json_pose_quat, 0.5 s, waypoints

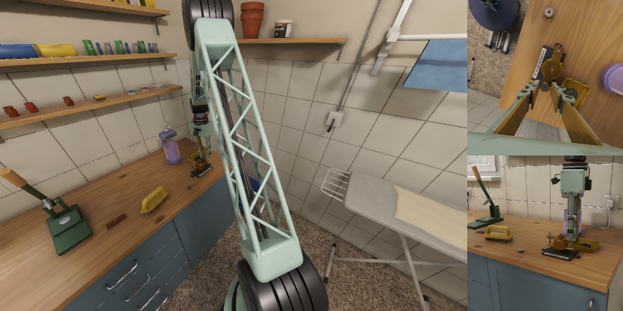R 727 -407 101, 0 1 -100, 97 24 0, 33. Base. Camera 35 142 713, 51 -63 -58, -78 -63 0
{"arm": {"position": [0.727, -0.407, 0.101], "rotation": [0.002, -0.616, -0.788, -0.002], "gripper": 0.033}, "base": [0.000, 0.000, 0.000]}

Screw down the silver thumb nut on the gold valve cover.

{"arm": {"rotation": [-0.002, -0.265, -0.964, -0.001]}}
